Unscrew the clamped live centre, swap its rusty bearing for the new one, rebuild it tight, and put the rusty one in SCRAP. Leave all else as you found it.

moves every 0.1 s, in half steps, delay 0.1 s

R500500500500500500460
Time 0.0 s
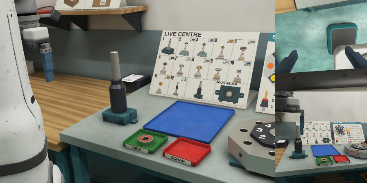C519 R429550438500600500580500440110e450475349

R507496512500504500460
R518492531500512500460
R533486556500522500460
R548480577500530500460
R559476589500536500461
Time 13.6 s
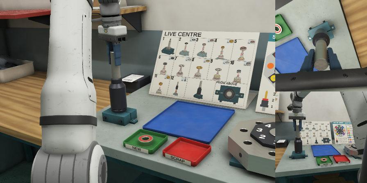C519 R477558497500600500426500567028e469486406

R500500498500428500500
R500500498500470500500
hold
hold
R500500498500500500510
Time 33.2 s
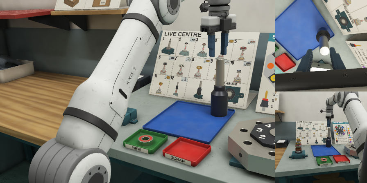C519 R563555494500600500592500540039e508506420

R426502502500538500500
R424506502500538500500
R424508502500538500500
R426510502500538502500
R428512502500540502500
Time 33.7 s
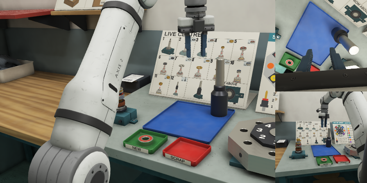C519 R544555495501600500600499506039e497497415

R426514502500540500500
R426514502500538500500
R426514502500538500500
R428514502500540502500
R426514502500540502500
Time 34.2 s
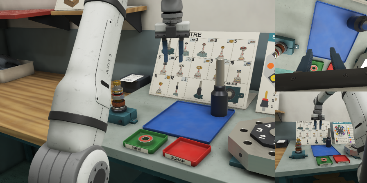C519 R526559495501600500596500472039e487491411

R426514502500538500500
R426514502500538500500
R426514502500538500500
R428514502500538502500
R426514500500538502500
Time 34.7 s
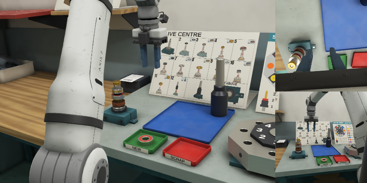C519 R505563496501600500578500438039e478488409

R426514502500540500500
R426514502500540500500
R428514502500538500500
R430514502500536502500
R440512501500532502500
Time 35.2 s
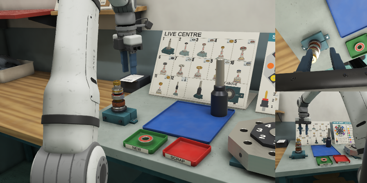C519 R488567497500600500555500417039e472487408

R456510502500524500500
R474506501500516500500
R488502501
hold
hold
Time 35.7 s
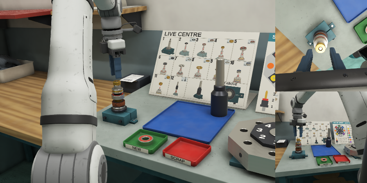C519 R477569497500600500538500408039e469487408

R500514500
R500528500
R500534500
R500528502
R500516500
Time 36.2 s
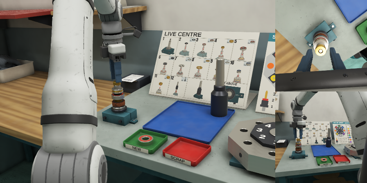C519 R477574497500600500538500408039e469488410

hold
hold
R500498500502500500461
hold
R500500500500500500500
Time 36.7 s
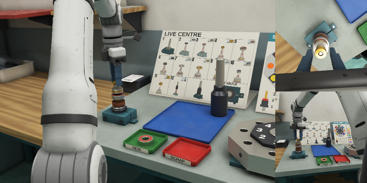C519 R477576497500600500538500408039e469488410

hold
hold
hold
R500500498500492500500
R500500500500456500500
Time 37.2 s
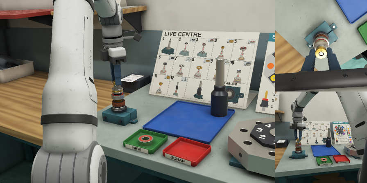C519 R477576497500600500538500408026e469488410

R500500500500414500500
R500500500500390500500
R500500500500386500500
R500500500500386500500
R500500500500388498500
